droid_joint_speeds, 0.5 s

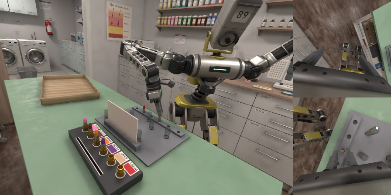R joints 61 112 -71 139 -73 64 -53, 243 -319 69, 9 33 -94, 97 -25 0, 27. L joints -17 136 46 110 138 -92 46, 337 222 305, 0 0 -100, 0 -100 0, 110. Torso joints 325. Base. Camera 884 -457 398, -92 9 -37, 6 99 9

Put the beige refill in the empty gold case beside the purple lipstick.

[-0.09, -0.05, -0.12, -0.02, -0.14, -0.15, 0.00, 0.75, 0.00, 0.00, 0.00, 0.00, 0.00, 0.00, 0.00, 0.00, 0.000, 0.000, 0.000, 0.000]
